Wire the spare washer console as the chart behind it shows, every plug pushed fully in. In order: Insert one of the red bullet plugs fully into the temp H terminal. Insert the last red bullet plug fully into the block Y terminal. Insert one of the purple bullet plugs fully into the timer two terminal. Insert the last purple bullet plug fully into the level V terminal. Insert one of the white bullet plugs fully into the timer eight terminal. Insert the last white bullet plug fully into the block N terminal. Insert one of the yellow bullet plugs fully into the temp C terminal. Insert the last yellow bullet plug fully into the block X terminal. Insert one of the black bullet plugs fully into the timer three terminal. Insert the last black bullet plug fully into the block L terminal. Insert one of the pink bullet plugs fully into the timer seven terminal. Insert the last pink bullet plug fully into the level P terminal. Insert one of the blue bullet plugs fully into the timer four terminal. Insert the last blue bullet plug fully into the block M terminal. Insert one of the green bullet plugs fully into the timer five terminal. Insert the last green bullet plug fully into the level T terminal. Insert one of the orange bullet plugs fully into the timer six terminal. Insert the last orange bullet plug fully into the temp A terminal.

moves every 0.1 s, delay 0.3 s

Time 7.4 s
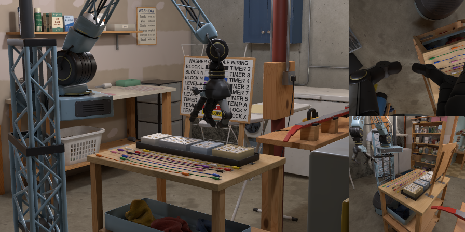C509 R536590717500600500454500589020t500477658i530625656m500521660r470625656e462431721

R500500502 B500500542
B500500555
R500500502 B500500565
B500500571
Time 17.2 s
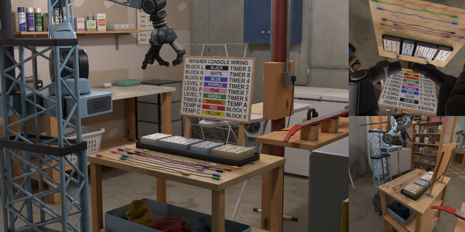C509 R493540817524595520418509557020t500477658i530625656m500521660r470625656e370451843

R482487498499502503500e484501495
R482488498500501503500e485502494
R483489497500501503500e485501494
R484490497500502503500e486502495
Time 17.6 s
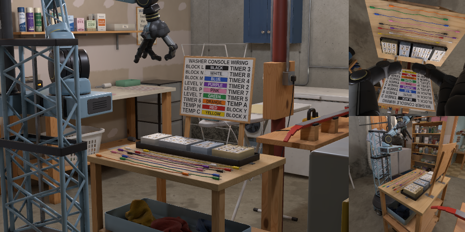C509 R486534816522596519419507559020t500477658i530625656m500521660r470625656e362452841

R485490497e487501495
R485491497500501502500e487501495
R486492497500501502500e488501495
R487493498499502502500e490501495
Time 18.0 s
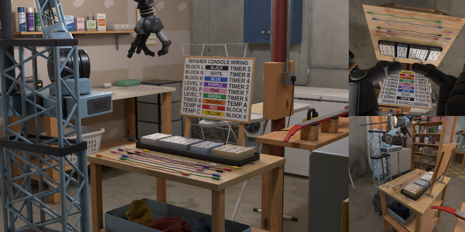C509 R478529815519596519421504561020t500477658i530625656m500521660r470625656e355453839

R489493498499502502500e491501496
R490493498e492501496
R491494497500501502500e493501496
R492495497e494500496
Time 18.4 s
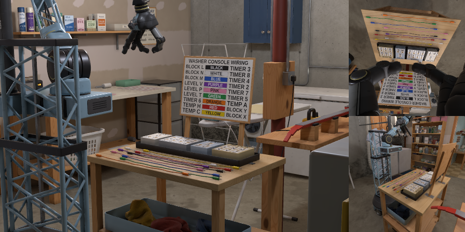C509 R472526814517597518422502562020t500477658i530625656m500521660r470625656e350454837

R493496498e495500497
R494497499500501501500e495500498
R495498499
R497498499
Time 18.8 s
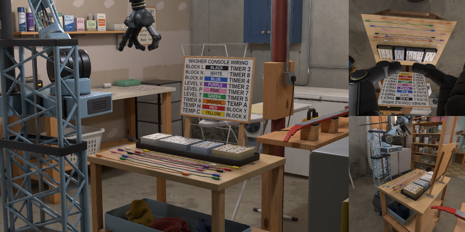C509 R468523813515597518423501563020t500477658i530625656m500521660r470625656e347454835

R498498499
hold
hold
hold
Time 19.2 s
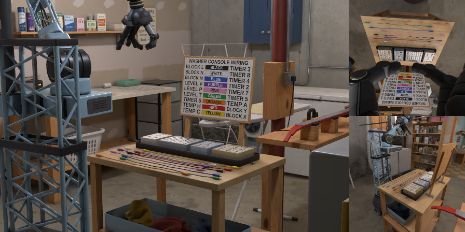C509 R466522813515597517423500564020t500477658i530625656m500521660r470625656e345454835

R499506504
R498512508
R496520515500496501500
R496526520500491501500
R495534525499486501500e497495493
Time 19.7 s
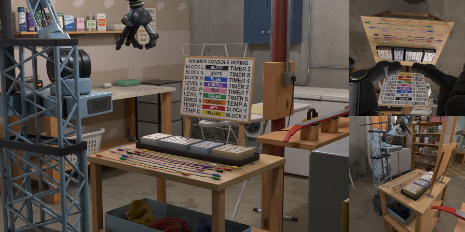C509 R466522813515597517423500564020t500477658i530625656m500521660r470625656e345455835

R494540528499483500500
R493543530500482501500
R494544530500481501500
R495545530500481501500
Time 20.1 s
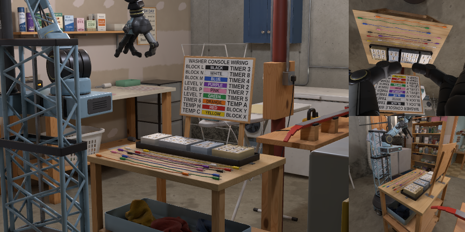C509 R464533821512598518417500556020t500477658i530625656m500521660r470625656e344455835

R494545529500481501500
R493545528500482501500
R494545528500481501500
R494545528500481501500
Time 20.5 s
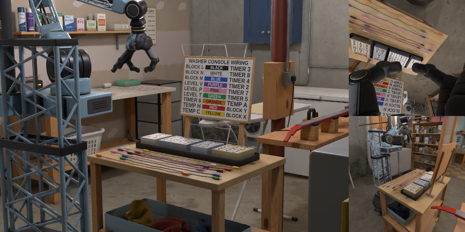C509 R461550833505598519405499533020t500477658i530625656m500521660r470625656e347452833

R495545528500481501500
R495545528500482501500e520513522
R495545529500482501500e518519526
R494546529500481501500e517522527
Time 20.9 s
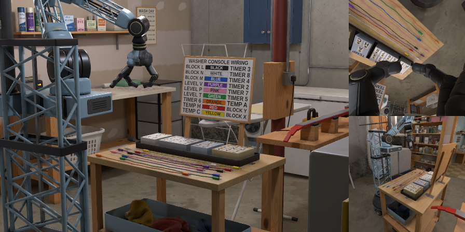C509 R459569844499598518400497507020t500477658i530625656m500521660r470625656e355451837

R494546529500481501500e517523526
R495546528500481501500e515527527
R495545528500482501500e513529526
R494545528500482501500e512531525
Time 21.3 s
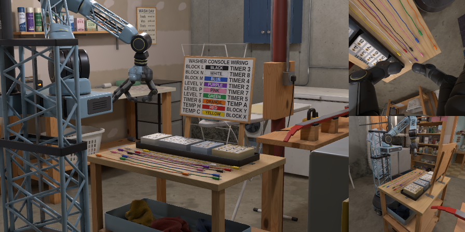C509 R456587856493598516402496482020t500477658i530625656m500521660r470625656e363458847

R494546527500482501500e512533524
R495547527500481501500e511535524
R495547526500481501500e510536522
R495546524500482501500e510536520
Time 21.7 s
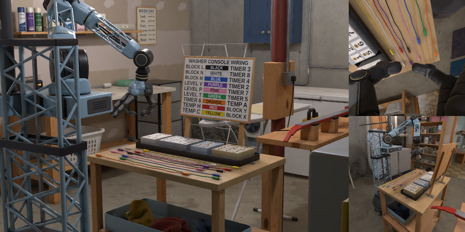C509 R454606867488598512410494457020t500477658i530625656m500521660r470625656e368470857

R495543522500482501500e509535518
R497537518500485501500e507531515
R497530515500488501500
R498520509501493500500
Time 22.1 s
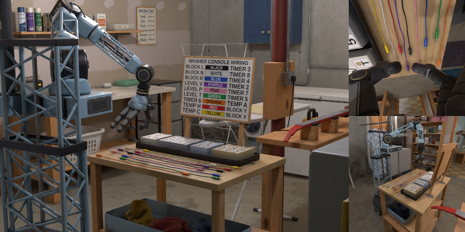C509 R451624877483598508424492436020t500477658i530625656m500521660r470625656e372485866

R499512506
hold
hold
hold
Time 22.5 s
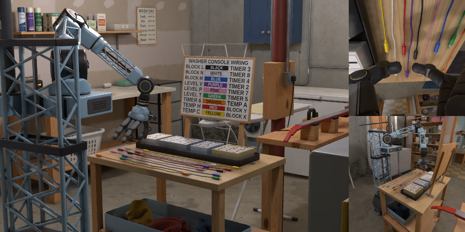C509 R450637884481598504437491423020t500477658i530625656m500521660r470625656e375495871

hold
R500500500
R502502498501500502500
R506505495503501505500
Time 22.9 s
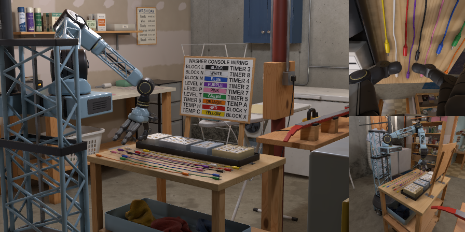C509 R450638884481598505437491423020t500477658i530625656m500521660r470625656e375496872

R510508493506502509500
R511510492508502513500
R510510492510502515500
R510510492510502515500e559510504
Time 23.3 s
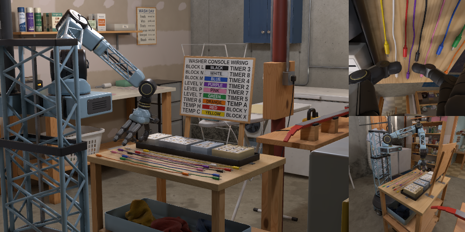C509 R451640883477597507436491423020t500477658i530625656m500521660r470625656e378496872

R509511492510502515500e559513502
R508512493510502516500e558518501
R508513494510503514500
R507513495508503512500
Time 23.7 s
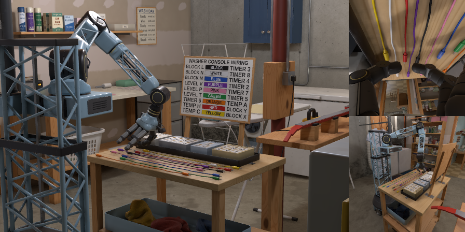C509 R454644881460589520436489424020t500477658i530625656m500521660r470625656e399498874

R504513497506501508500
R502512499503500505500
R498509502
R493506506
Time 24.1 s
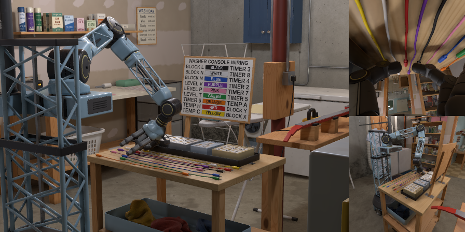C509 R457648879446578532436486425020t500477658i530625656m500521660r470625656e420505874

R488505510
R486503513
R489504511t500504500m500496500
R493506507t500505500m500495500
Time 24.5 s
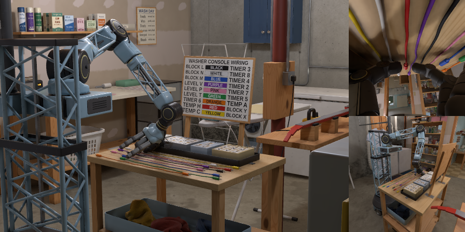C509 R456651879445576535435488425020t500478658i530625656m500521660r470625656e424508874

R497508504t500505500m500495500
Rt500504500m500495500
Rt500503500i500499501m500495500
Rt500503500m500495500
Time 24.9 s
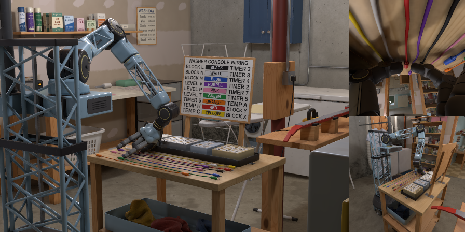C509 R452651882446576535435489425013t500481658i530625656m500517660r470625656e421507874

Rt500503500m500495500
Rt500499500m500498499
R499505502t500507495i500495504m500485491r500496504
Rt500516490i500493506m500473481r500493506
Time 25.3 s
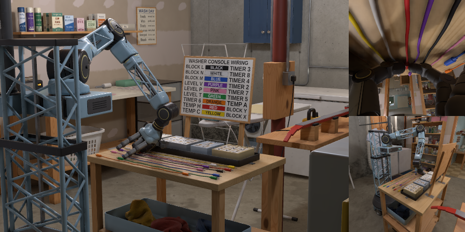C509 R452652882446577535435489425005t500485658i530626656m500513661r470625656e421507874

Rt500522485i500493506m500465472r500493506
Ri500492506r500492506
Rt500522484i500492506r500492506
Ri500492506m500464471r500492506
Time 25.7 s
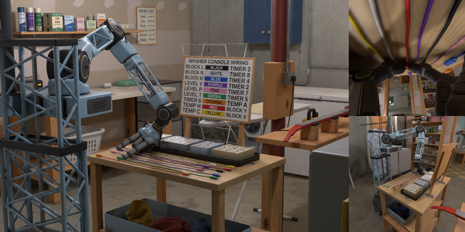C509 R452652882446577535435489425004t500485658i530622659m500513661r470621660e421507874

Rt500523484i500492506r500492505
Rr500492505
Rt500523483i500492506r500492505
R499506502499499502500m500463470r500492505
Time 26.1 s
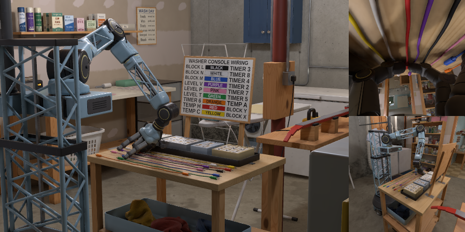C509 R452652882446576535435488425004t500486658i530619661m500513661r470612667e421507874

Rr500492504
hold
R500504502
R500503502i500492506r500496502
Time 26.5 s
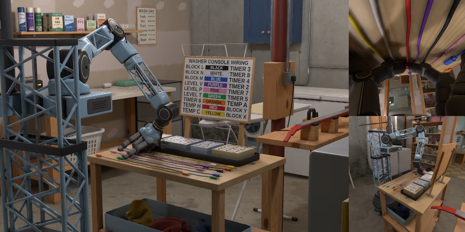C509 R452652882446576535435488425003t500486659i530619662m500513662r470602673e421507874

R500498502
R500492502
R501483501t500523483i500492505e496489498
R501475499i500492505m500464471r500499500e493483497
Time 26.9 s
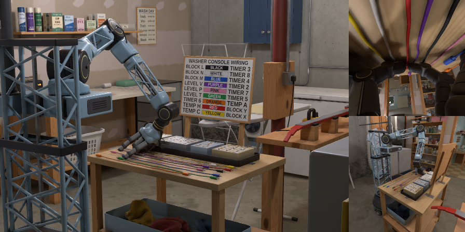C509 R452651882445576534435487425003t500486659i530617663m500513662r470597676e421507874

R501473498t500520486i500492505m500468476r500497501
R501477499t500517489i500492505m500472481r500494502
R502486500t500513491i500492505m500477485r500494502
R500494499t500512492i500491504m500479487r500497501
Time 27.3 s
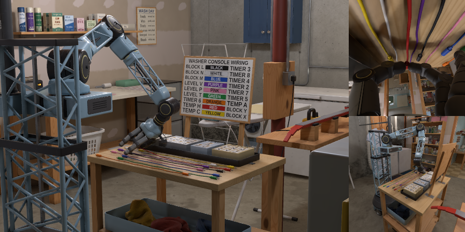C509 R452644882444576534436486424003t500486659i530607670m500512662r470594677e419503873

Ri500494503r500502499
R500500500
Ri500497501r500504498
hold
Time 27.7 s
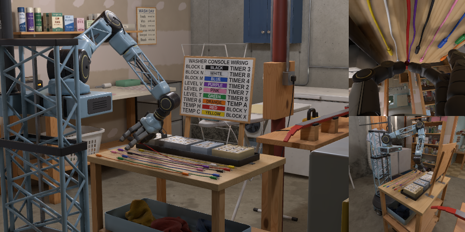C509 R453639882444576534436486424003t500486659i530597676m500512662r470589678e418498872

hold
R503494499
R508488498499500499500i500501499r500502500
R513478497497500496500
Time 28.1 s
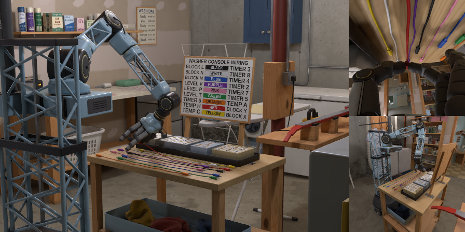C509 R453639882444576533436486424003t500486659i530593677m500512662r470593677e419498872

R516472496494499492500
R519467496491499488500t500513491i500501500m500478485e467475495
R521468496489499485500t500516490m500474483e459477495
R523470496488499483500t500518488m500471479e456483496
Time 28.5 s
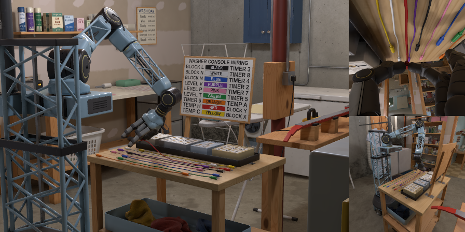C509 R457633881447578532436486425003t500486659i530593676m500512662r470595676e418495871

R525473495488498483500t500520486m500468476
R529477495488498483500t500522484m500466473
R532482494487498483500t500524482m500463469
R534487493487499482500
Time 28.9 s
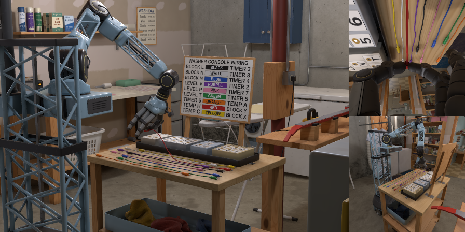C509 R464623879461590520434488426003t500486659i530595676m500512662r470595676e404485869

R534491493487499482500
R534496494488499482500e473529510
R535499493488498482500e475535511
R536501493487498482500
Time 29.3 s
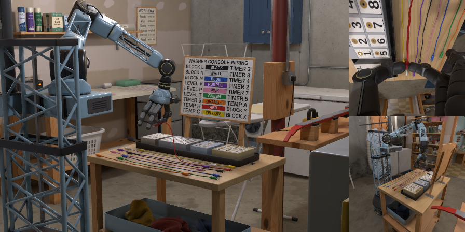C509 R479615876485599502433491426003t500486659i530594676m500512662r470595676e391486869

R537501492487499482500
R537501492487499482500
R536502491488499482500
R536502492488498482500
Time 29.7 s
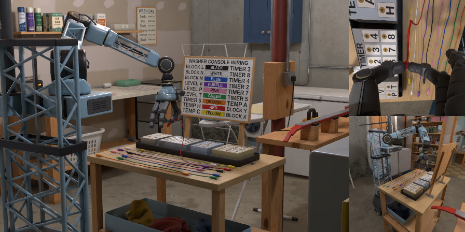C509 R493614872508599485433494426003t500486659i530594676m500512662r470595676e383497873

R536502492488498482500
R536504492487498482500
R536506492487499482500
R535511492488499482500
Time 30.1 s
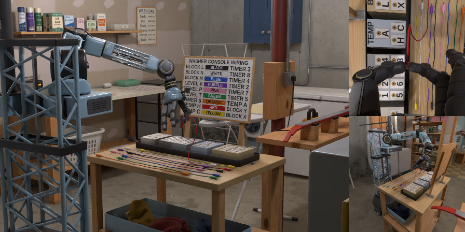C509 R508614869530590469434497425003t500486659i530594676m500512662r470595676e378514877

R533515493488498482500
R525522494490498484500
R516525496492498488500
R508522497495499493500
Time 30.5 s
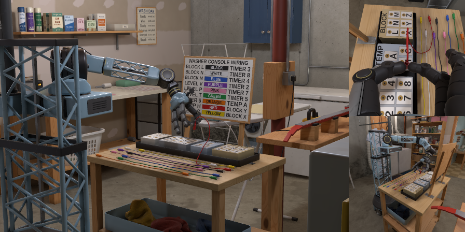C509 R522616865550575456434500425003t500486659i530594676m500512662r470595676e376537879

R504514499t500521485i500498501m500467474r500498501
R502507500t500518488i500493503m500471479r500495502
Rt500515490i500493503m500475483r500494502
R500501499t500512492i500496501m500479487r500496501
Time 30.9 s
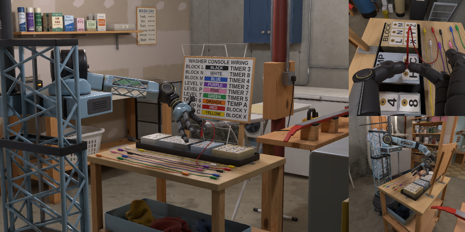C509 R528624864560562450435501424003t500486659i530594676m500512662r470595676e375559877

Ri500501499r500500499
Ri500504498r500503499
R498502502
R494507504499500499500i500504499r500503499
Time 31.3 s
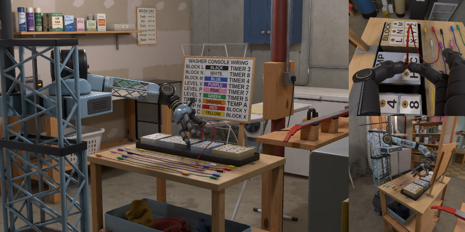C509 R529626864560562450436501424003t500486659i530588679m500512662r470589678e376561876

R492510505
R495510503
R499508500
R501507499
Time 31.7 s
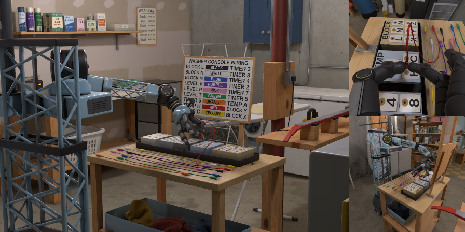C509 R528626864561562450436501424003t500486659i530592677m500512662r470592677e375562876

R500505500
R500504500
R500504499
R501503499
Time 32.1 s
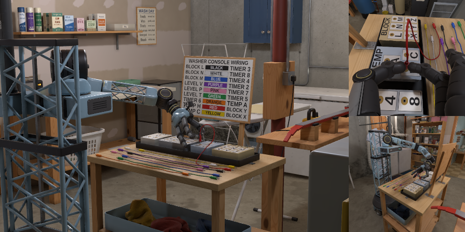C509 R527630865561561449436501424003t500486659i530594677m500512662r470593677e374565875

R500503500
R500504500t500514490i500501499m500476484r500501499
R500505500t500517489m500473481
R500506500t500519487m500470478
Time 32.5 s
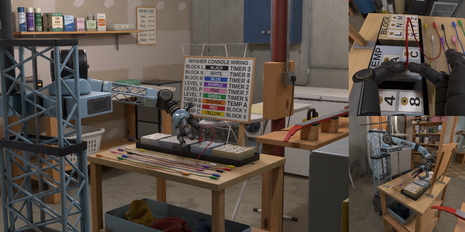C509 R527631865561561449436501424003t500486659i530594677m500512662r470593677e374566875

R501505500t500521485m500467474r500501500
R500505500t500523483m500464471
R500506500t500523482m500463469
hold
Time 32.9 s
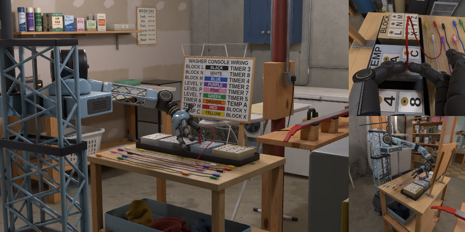C509 R526633865561561449436501424003t500486659i530595676m500512662r470594676e374567875

hold
hold
R501503499t500518487m500470478
R501502499t500507496m500488494
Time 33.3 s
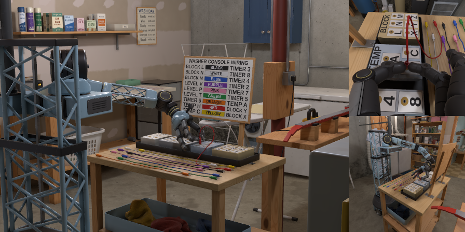C509 R526633865561561449436501424003t500486659i530595676m500512662r470595676e374567875

R501501500t500499500m500499500
R501499500m500501500
R501495499t500499500
R502490497t500498500m500502500
R504488495t500496500m500504500
